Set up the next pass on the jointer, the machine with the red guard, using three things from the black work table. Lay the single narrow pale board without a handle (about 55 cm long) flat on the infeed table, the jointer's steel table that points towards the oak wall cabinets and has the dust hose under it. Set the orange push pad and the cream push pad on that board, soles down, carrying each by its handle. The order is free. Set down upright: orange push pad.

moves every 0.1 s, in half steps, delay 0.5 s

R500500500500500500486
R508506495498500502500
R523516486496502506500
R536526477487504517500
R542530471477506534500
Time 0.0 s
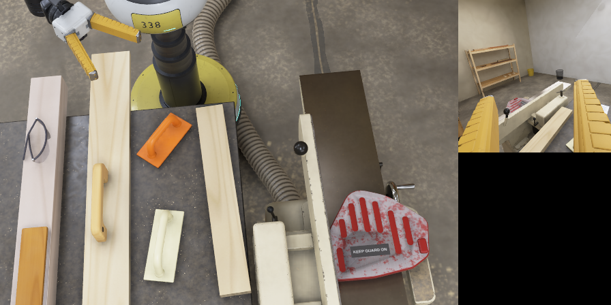C563 R421769445576507435435493424111e409690546

R544530471469506546500
R538526475466506552500
R534524476466506556500
R532520480468506558500
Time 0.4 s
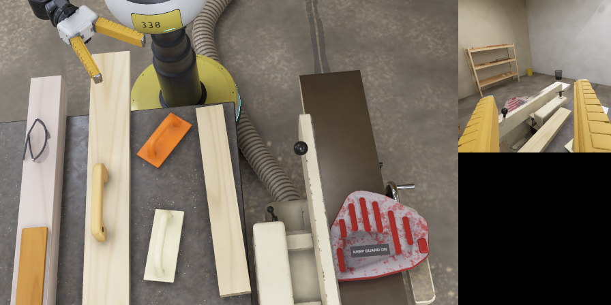C563 R424771443575507434435489425108e409690545

R529518482470504558500
R530520480470500560500
R532522478472498560500
R532520478476498560500
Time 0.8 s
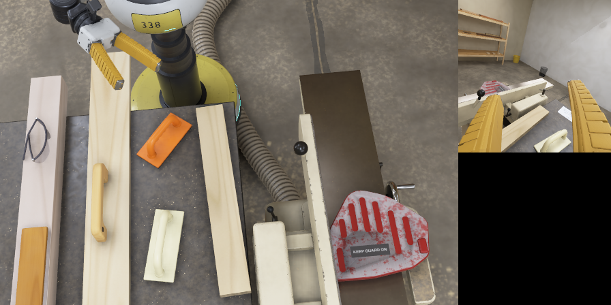C563 R433777437568516428443451435097e412690543

R532518480476496560500
R532518480477494563500
R530520478482494561500
R534522480484492561500
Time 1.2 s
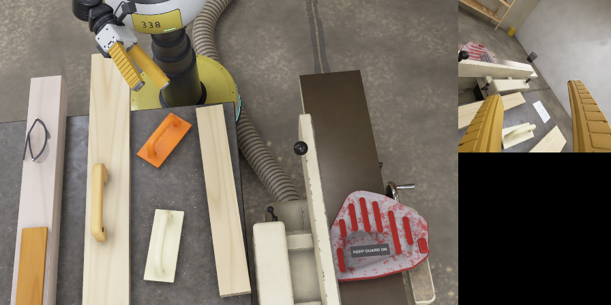C563 R440781432558526423471418451097e417689547

R534522480486490561500
R532522478487488563500
R530522478490484561500
R532524480492484562500
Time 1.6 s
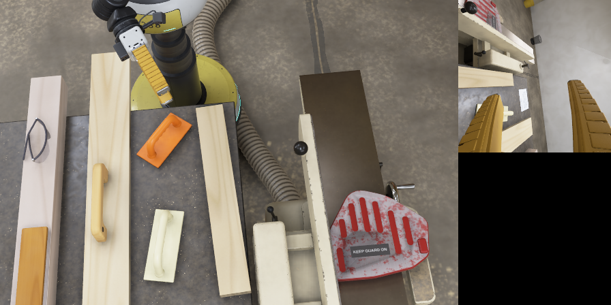C563 R447786428546536419514407467097e421688549

R530526480494482562500
R532526480496480562500
R530526478498478560500
R532528478500478560500
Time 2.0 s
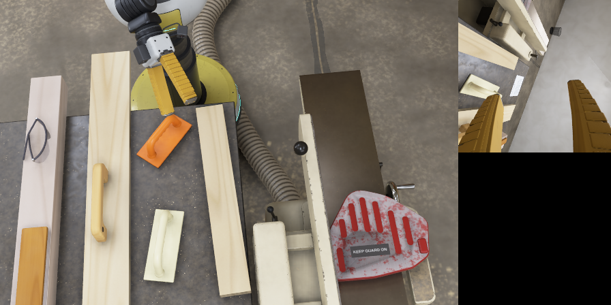C563 R454791423534546418558421480097e424688549

R534536476502476556500
R538546473504476552500
R532546474505484536500
R524540480503492518500
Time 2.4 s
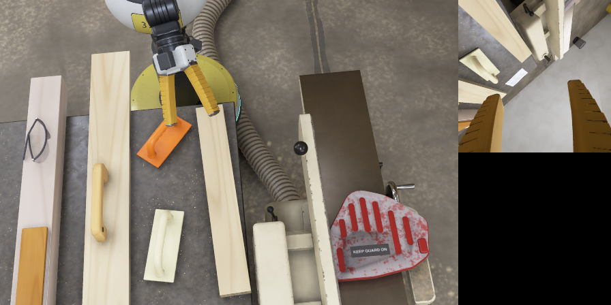C563 R461796419522555419589455494097e428690544

R515526489501496508500
hold
R500502500
hold
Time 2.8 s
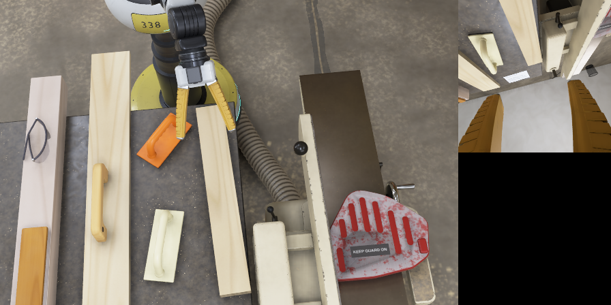C563 R468805413511563423599494510097e434693535

hold
R502504500
R500512500e500512500
R500526500e498526502
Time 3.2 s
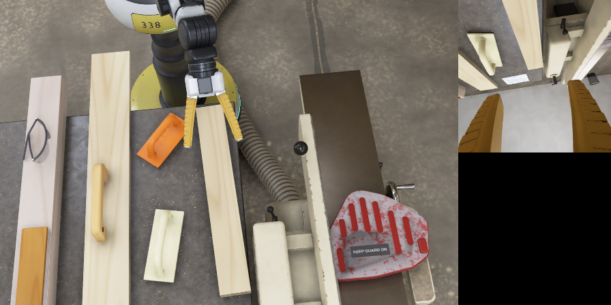C563 R471809411510564424599501513097e438696529

R500538500e500538500
R500546500e500544496
R500548500e502546494
R500546500e500544498
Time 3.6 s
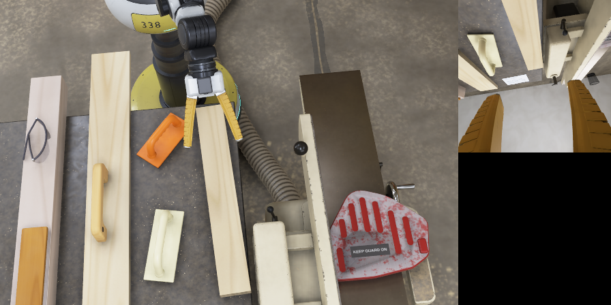C563 R471810411510564424599500513097e438696529

R500544500e500542498
R500542500e500542498
R500540500e500542502
R500544500e500544500
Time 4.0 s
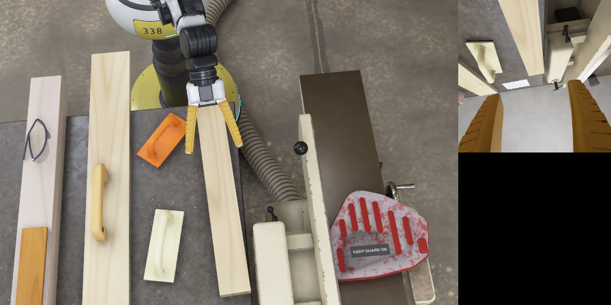C563 R471819411510564424599500513097e438704528

R500542500e500542500
R500542500e500540500
R500538500e500540500
R500542500e500542500
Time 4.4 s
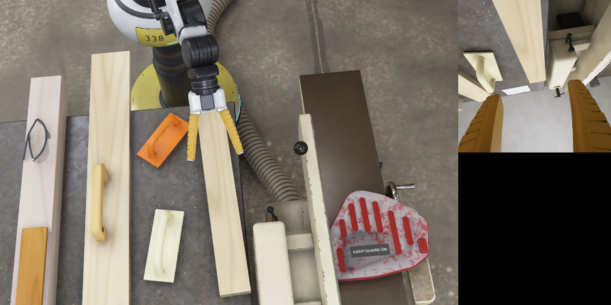C563 R471829411510564424599500513097e438713528

R500540500e500540502
R500536500e500538502
R500528500e495536510
R500518500e495524510
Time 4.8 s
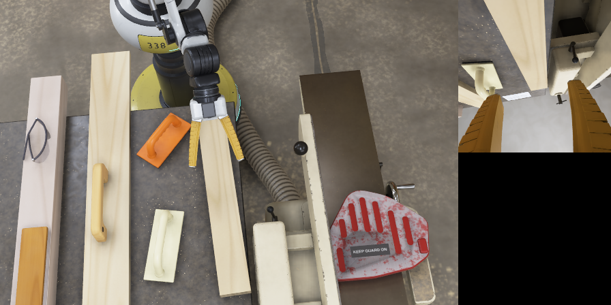C563 R471838411510564424599500513097e438723528

hold
hold
hold
hold
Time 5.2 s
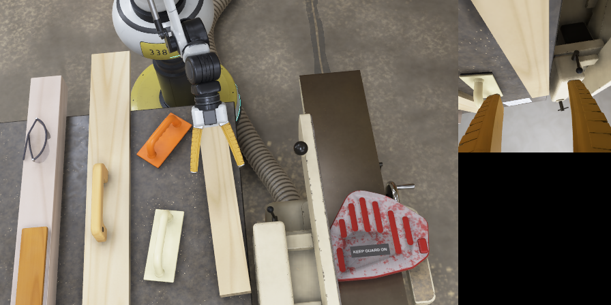C563 R471846411510564424599500513097e438731528

hold
R501514488
R504528474498500500500
R505546460496500500500
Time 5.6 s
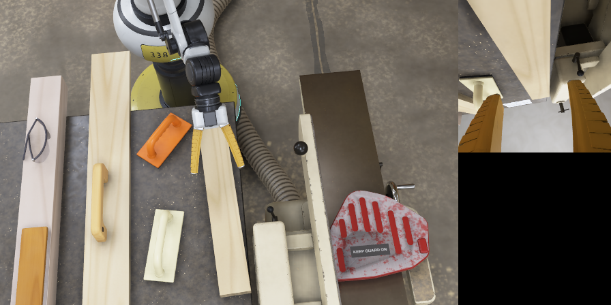C563 R471847411510564424599500513097e438734529

R503558456496498500500
R503562460
R502556470498500500500
R503544482
R501532490
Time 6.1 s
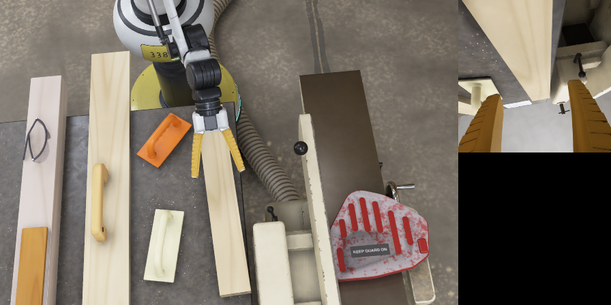C563 R471850408510564424599500513097e439737525

R500516496
R500504498
hold
R500500500500500500460
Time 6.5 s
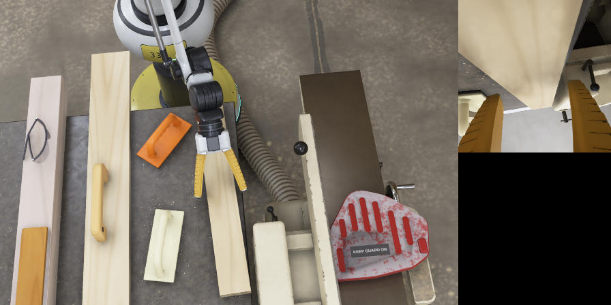C563 R472863400511561422599500514097e443746511

R500500500500500500460
R500500500500500500460
R500500500500500500460
R500500500500500500460
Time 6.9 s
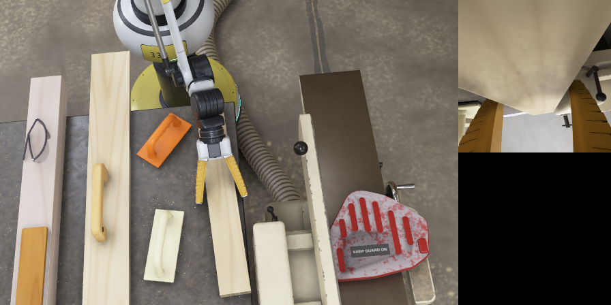C563 R472867398510561422599500513097e444749508

R500500500500500500490
R500500500500500500490
R500500500500500500490
hold
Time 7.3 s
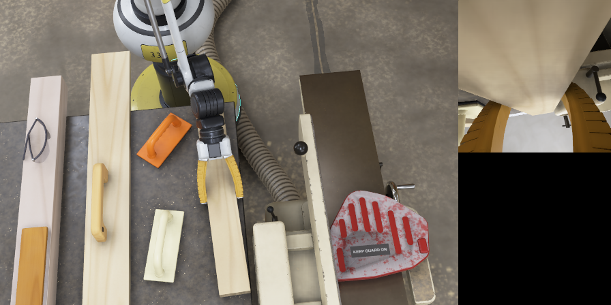C563 R472867398510561422599500513076e444749508

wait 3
R500484500
R498464502
R493442512
R492424524
R505416536
R525414548
R544424551
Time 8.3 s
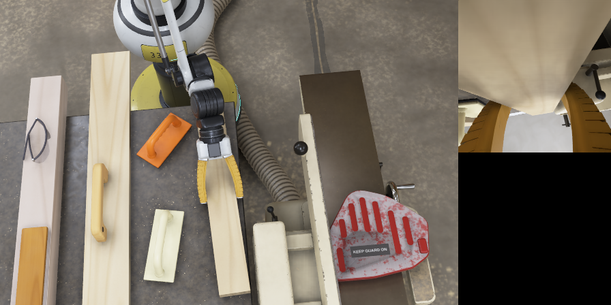C563 R472865398510562422599500513076e444749509

R562432555498500500500
R572442557
R578446558
R580452558500500498500
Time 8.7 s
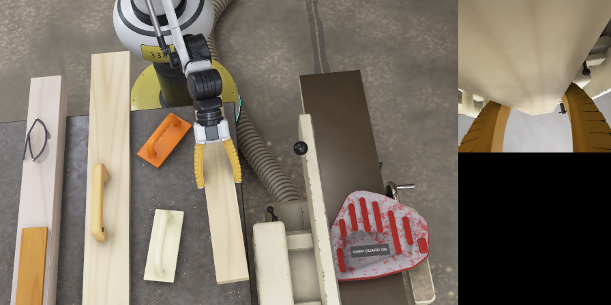C563 R473849404510562422599500513076e440739521

R584458558
R584464556
R584468558498498500500
R584474560
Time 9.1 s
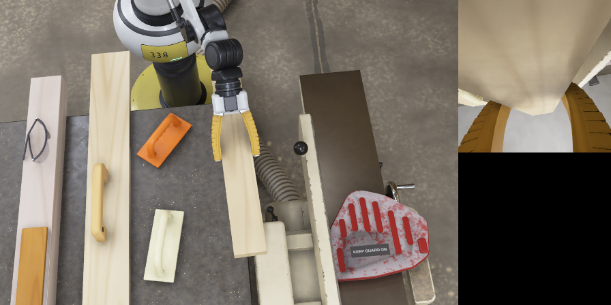C563 R486835416509562422599501512076e439731537

R588478563500500500500
R586486562
R588496565
R586506564
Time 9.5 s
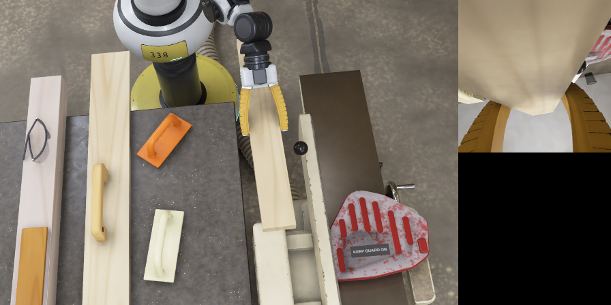C563 R504827428508562422599500510076e440729546

R582516564502500498500
R577530566
R573542565
R562558561502498500500
